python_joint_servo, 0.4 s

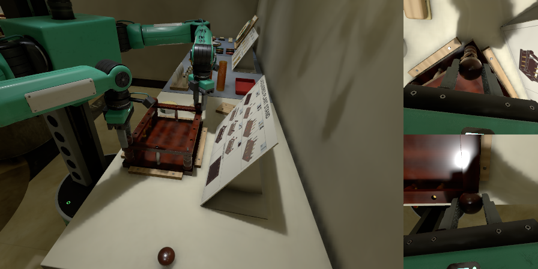R joints 96 54 -93 128 -86 89 -130, 446 -211 109, 0 0 -100, 41 -91 0, 39. L joints 96 33 -95 103 95 -88 131, 566 113 109, 0 0 -100, 88 -48 0, 39. Torso joints 536. Base. Camera 844 -610 514, -28 76 -58, 93 37 5
right.servo_j([1.680, 0.940, -1.624, 2.235, -1.500, 1.558, -2.274])
right.gripper.move(0.039)
left.servo_j([1.684, 0.580, -1.653, 1.798, 1.658, -1.529, 2.282])
left.gripper.move(0.039)
torso.move(0.536)
base.move(0.000, 0.000, 0.000)

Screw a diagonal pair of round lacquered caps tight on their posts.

right.servo_j([1.704, 0.945, -1.650, 2.240, -1.494, 1.543, -1.375])
right.gripper.move(0.000)
left.servo_j([1.666, 0.581, -1.628, 1.799, 1.646, -1.545, 1.378])
left.gripper.move(0.029)
torso.move(0.535)
